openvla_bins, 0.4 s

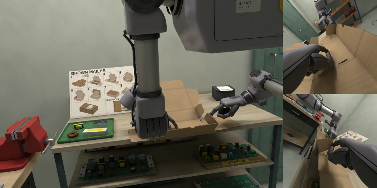R 370 124 948, -30 91 27, -94 -33 7, 0, tips 32 78 94, 27 111 121, 5 40 64, -11 37 59, -27 36 54. L 103 176 974, 27 92 28, -93 32 -17, 0, tips 33 -78 95, 27 -111 121, 5 -40 64, -11 -37 59, -27 -36 54. Base. Camera 1268, -8 -97 -25

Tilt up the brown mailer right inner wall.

184 120 130 141 176 156 0 128 128 128 128 128 128 128 128 128 128 128 128 128 128 128 128 128 128 128 128 128 0 128 128 128 128 127 128 128 128 128 128 128 128 128 128 128 128 128 128
